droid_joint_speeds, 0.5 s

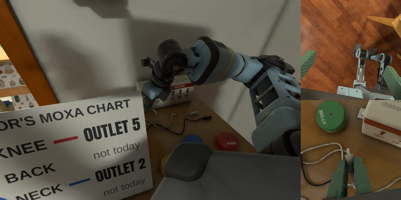R joints 132 87 -82 133 -95 86 -132, 437 -383 887, 37 -1 -93, -3 -100 -1, 11. L joints 26 138 44 97 143 -105 38, 388 294 1154, 0 0 -100, 0 -100 0, 110. Torso joints 271. Base. Head -54 36. Camera 205 -71 1188, 47 -66 -58, -81 -58 0

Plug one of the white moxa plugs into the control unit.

[-0.12, 0.21, -0.02, 0.08, -0.22, 0.07, 0.56, 1.00, 0.00, 0.00, 0.00, 0.00, 0.00, 0.00, 0.00, 0.00, 0.000, 0.000, 0.000, 0.000, 0.00, 0.00]
